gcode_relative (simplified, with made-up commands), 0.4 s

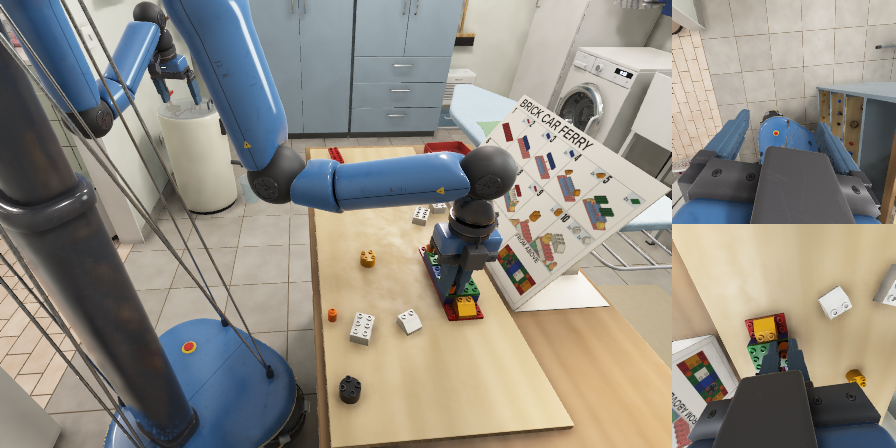R 190 -612 65, 0 0 -100, -59 81 0, 14. L 412 304 160, 21 6 -98, 34 -94 2, 94. Base. Camera -294 -650 531, 69 39 -61, 51 -86 2

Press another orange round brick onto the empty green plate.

T1 G91 G1 X0.8 Y2.3 Z-0.5 A0.0 B0.0 C0.0 S0.3
